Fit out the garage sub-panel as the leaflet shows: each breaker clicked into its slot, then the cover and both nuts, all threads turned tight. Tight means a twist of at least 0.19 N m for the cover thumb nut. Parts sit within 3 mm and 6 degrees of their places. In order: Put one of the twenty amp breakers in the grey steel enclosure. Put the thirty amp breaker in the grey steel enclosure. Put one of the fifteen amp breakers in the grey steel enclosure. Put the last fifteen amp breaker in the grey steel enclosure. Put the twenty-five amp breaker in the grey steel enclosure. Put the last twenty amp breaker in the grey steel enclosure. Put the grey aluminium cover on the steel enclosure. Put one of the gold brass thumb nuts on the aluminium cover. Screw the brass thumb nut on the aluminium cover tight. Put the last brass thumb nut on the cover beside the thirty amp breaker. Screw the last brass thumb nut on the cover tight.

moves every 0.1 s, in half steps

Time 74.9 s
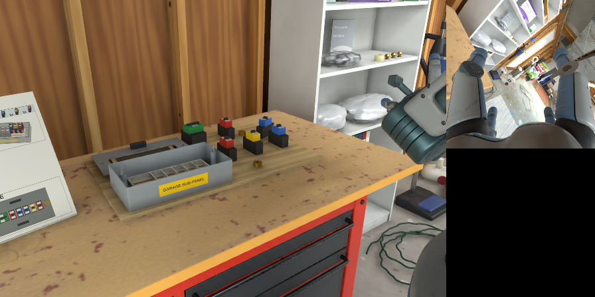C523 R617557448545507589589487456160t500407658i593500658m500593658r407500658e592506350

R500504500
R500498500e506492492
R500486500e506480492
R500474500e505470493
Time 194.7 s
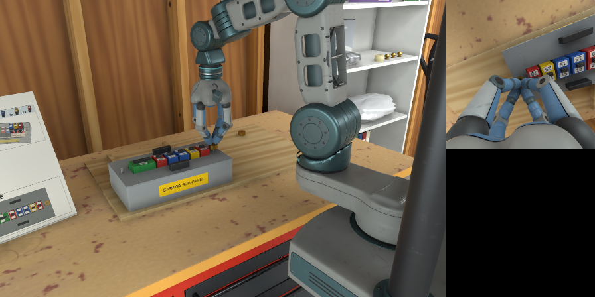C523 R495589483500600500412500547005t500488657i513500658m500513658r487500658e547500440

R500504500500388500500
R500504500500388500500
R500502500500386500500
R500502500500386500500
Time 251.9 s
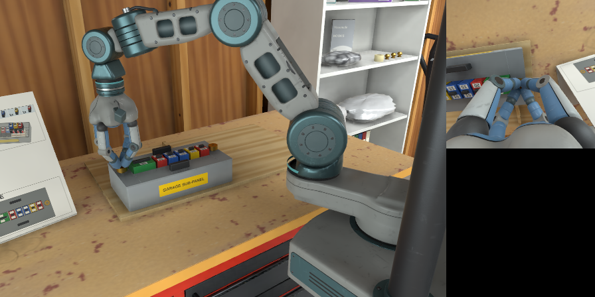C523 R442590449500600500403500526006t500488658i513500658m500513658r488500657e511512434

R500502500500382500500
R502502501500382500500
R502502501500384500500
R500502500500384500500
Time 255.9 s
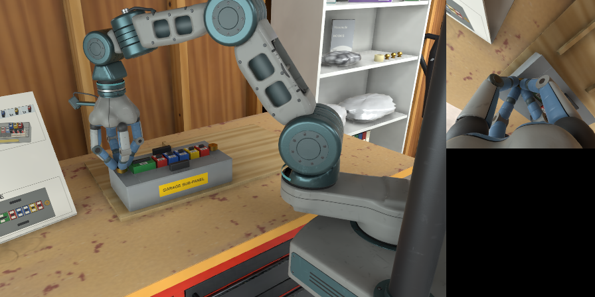C523 R442590450499600500590500544010t500484659i511500657m500513658r487500658e509511427

R501514494498596499500t500505498m500498499r501500499
R500514496498570499500t500503499m500497498
R500514496499538497500i502500502
Ri503500503m500498499
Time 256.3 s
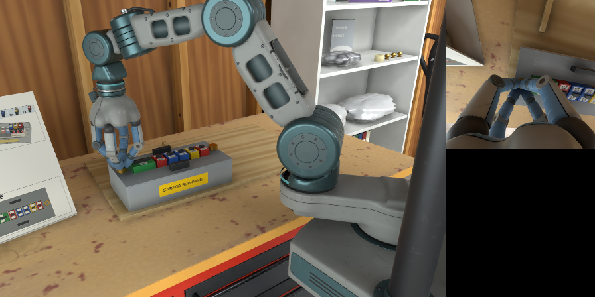C523 R442590450500600501600500494007t500487658i511500657m500513658r488500658e508511425

Ri504500503
Ri505500504
R500514496498502499500i506500503
R500508496
R500502496498496499500i507500503m500499500
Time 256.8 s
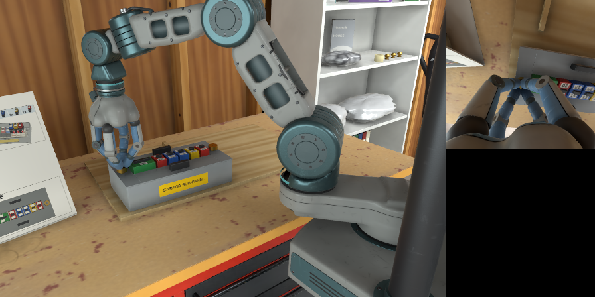C523 R442590450500600501600500493007t500487658i512500658m500513658r488500658e508511425

R501502498498476499500i506500502
R500502500500452500500i504500501
R500504500500420500500i501500499
R500504500498396499500i497500498
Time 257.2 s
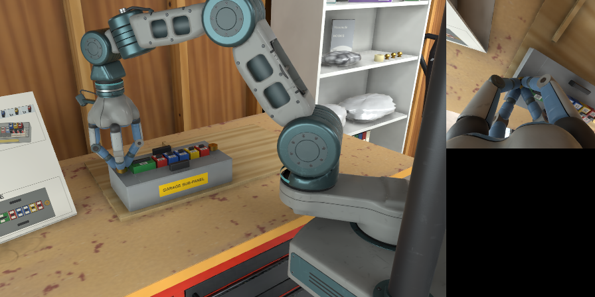C523 R442590449500600501593499537006t500487658i516500659m500513658r488500658e509511426

R502502501498386499500i496500498
R502502501499384502500i494500498m500499499
R500502500499382502500i497500499
R500502500500382500500
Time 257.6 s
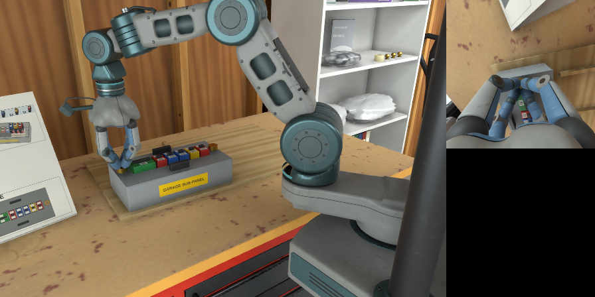C523 R442590449500600500532500595006t500487658i512500658m500513658r488500658e510511429

R500502500500382500500i499500500
R500502500498382499500
R500502500498382499500m500499500
R500504500500384500500
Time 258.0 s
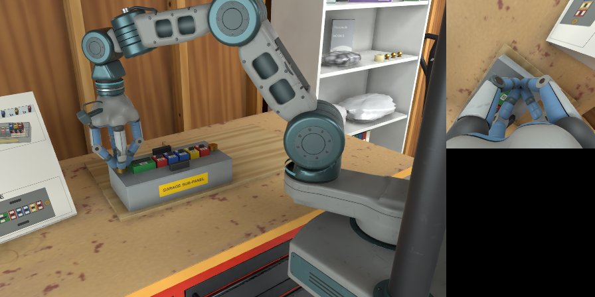C523 R442590449500600500448500586006t500487658i513500658m500513658r488500658e511512432

R502504501500384500500
R502502501500382500500
R500502500500382500500
R500502500500384500500
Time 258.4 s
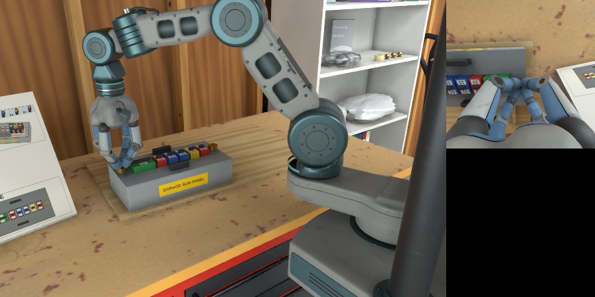C523 R442590449500600500404500526006t500487658i513500658m500513658r488500658e511512434

R500502500500384500500
R502502501500382500500
R500504500500382500500
R500504500501382498500
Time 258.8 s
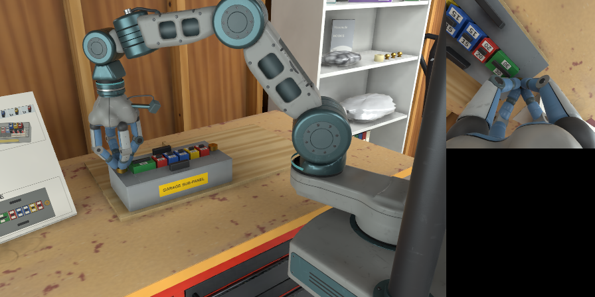C523 R442590449500600500424500435006t500487658i513500658m500513658r488500658e512514436

R500502500500382500500
R501502498500384500500
R502502501500384500500
R500502500500382500500
